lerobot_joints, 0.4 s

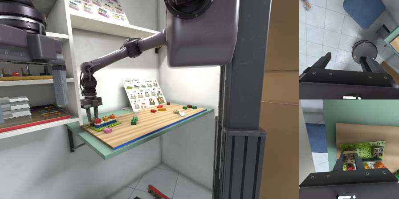R joints 82 20 -110 58 -67 5 -22, 578 -169 64, 0 -1 -100, -46 -89 1, 31. L joints -10 115 6 130 -71 15 136, 346 352 259, 0 0 -100, 0 -100 0, 110. Torso joints 805. Base. Camera 100 560 308, 19 -97 -17, -98 -19 -4
{"right_j1.pos": 82.0, "right_j2.pos": 19.9, "right_j3.pos": -110.3, "right_j4.pos": 57.8, "right_j5.pos": -66.7, "right_j6.pos": 5.4, "right_j7.pos": -22.0, "right_grip.pos": 28, "left_j1.pos": -9.7, "left_j2.pos": 114.5, "left_j3.pos": 5.8, "left_j4.pos": 129.6, "left_j5.pos": -70.6, "left_j6.pos": 15.5, "left_j7.pos": 135.6, "left_grip.pos": 100, "t1.pos": 804.9, "forward.pos": 0.0, "left.pos": 0.0, "turn_left.pos": 0.0}

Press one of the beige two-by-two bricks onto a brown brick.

{"right_j1.pos": 82.1, "right_j2.pos": 21.2, "right_j3.pos": -110.0, "right_j4.pos": 59.7, "right_j5.pos": -66.7, "right_j6.pos": 4.9, "right_j7.pos": -21.4, "right_grip.pos": 0, "left_j1.pos": -8.8, "left_j2.pos": 114.2, "left_j3.pos": 5.4, "left_j4.pos": 129.9, "left_j5.pos": -71.0, "left_j6.pos": 15.5, "left_j7.pos": 135.5, "left_grip.pos": 100, "t1.pos": 804.3, "forward.pos": 0.0, "left.pos": 0.0, "turn_left.pos": 0.0}
